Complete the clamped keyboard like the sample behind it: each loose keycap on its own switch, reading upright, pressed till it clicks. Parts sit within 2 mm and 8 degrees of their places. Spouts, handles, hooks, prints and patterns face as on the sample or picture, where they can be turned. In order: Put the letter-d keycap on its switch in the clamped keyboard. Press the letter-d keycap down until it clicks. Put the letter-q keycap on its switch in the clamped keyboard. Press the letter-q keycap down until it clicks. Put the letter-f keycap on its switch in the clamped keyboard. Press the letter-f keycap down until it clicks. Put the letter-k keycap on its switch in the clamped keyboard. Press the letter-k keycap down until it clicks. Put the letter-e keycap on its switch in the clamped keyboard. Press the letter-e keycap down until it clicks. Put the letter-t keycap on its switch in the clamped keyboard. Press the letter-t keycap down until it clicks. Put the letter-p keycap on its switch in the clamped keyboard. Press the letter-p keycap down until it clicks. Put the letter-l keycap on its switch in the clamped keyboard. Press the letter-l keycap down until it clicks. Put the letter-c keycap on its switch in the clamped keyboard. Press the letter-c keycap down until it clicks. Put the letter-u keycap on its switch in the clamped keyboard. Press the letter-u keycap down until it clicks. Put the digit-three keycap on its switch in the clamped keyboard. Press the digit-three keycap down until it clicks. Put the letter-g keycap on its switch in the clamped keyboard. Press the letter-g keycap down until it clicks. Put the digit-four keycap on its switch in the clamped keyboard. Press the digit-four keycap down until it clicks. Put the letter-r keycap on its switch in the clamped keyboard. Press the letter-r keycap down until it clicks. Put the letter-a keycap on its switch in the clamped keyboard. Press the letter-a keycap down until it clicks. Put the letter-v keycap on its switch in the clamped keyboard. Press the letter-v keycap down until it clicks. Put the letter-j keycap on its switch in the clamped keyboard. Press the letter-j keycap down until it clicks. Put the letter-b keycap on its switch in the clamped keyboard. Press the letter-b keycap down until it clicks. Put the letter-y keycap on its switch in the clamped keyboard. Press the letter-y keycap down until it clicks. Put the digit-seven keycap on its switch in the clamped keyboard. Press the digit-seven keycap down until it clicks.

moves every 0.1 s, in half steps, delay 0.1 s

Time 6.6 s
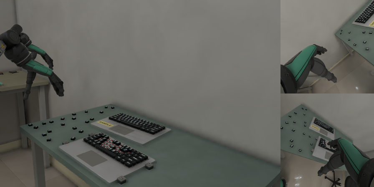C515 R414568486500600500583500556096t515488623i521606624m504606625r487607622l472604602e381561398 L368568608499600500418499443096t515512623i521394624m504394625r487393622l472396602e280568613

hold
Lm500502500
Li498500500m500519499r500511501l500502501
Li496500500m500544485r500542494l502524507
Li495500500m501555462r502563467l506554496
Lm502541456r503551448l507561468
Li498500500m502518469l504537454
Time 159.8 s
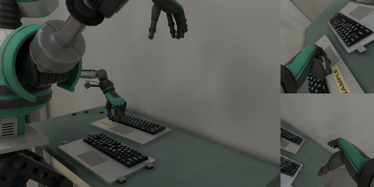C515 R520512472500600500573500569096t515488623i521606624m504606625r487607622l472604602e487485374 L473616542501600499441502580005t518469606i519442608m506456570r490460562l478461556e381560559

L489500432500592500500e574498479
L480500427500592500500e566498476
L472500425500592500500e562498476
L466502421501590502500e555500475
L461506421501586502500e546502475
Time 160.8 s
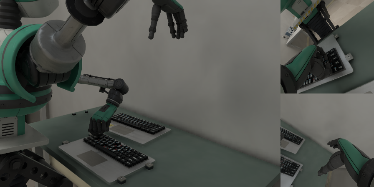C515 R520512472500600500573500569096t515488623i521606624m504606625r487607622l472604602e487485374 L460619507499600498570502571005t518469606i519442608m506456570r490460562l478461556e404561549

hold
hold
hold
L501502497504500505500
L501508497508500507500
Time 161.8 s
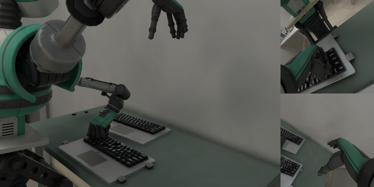C515 R520512472500600500573500569096t515488623i521606624m504606625r487607622l472604602e487485374 L460623506495600503572502570005t518469606i519442608m506456570r490460562l478461556e406562546

L500502500
Lm500500499
Li500501500m500500499
L500504500t500501500i500499500m500500501
Lt500502500m500500501
Lt500503500i500497500
L500496500t500504501i500496501
L501490502t499507502i499491501r500500501
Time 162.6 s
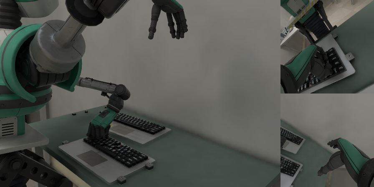C515 R520512472500600500573500569096t515488623i521606624m504606625r487607622l472604602e487485374 L460623506494600503572502570008t518471606i519439607m506456570r490460562l478461556e406562546

L510488511504500498500t499511501i498487500m500500502r500500502l500500502
L520490519506500495500t497512502i497486500m500500503
L525492523508500494500t499507500m500500503r500500502
L524496522508500494500t499503500r500500502l501500501
L515498513m500500501l501500501
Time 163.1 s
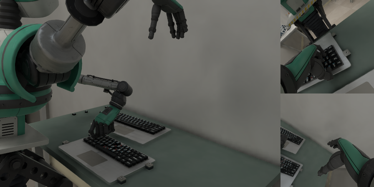C515 R520512472500600500573500569096t515488623i521606624m504606625r487607622l472604602e487485374 L465620511498600508571495570029t516483607i516423608m506457573r490460565l478461558e408560546

L504500505
hold
hold
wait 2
L501504502513500498500
L503512505521498498500
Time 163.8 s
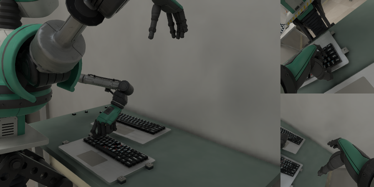C515 R520512472500600500573500569096t515488623i521606624m504606625r487607622l472604602e487485374 L465621512499600510571494570029t516483607i516423608m506457574r490460566l479461559e409559546

L504526505515498499500e510496493
L504536505506500499500
L503536505
hold
Li498498507
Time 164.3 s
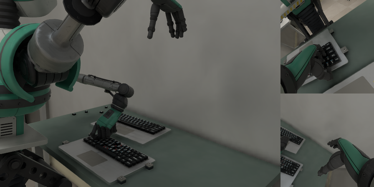C515 R519512472500600500573500569096t515488623i521606624m504606625r487607622l472604602e487485374 L465623512498598518572489569028t516483607i517425602m506457574r490460566l479461559e411559545

Li498497508
L504524509t501496499i499499507
L504504507t501494499i499502506
L500482504
L496474511505494496500i500503503
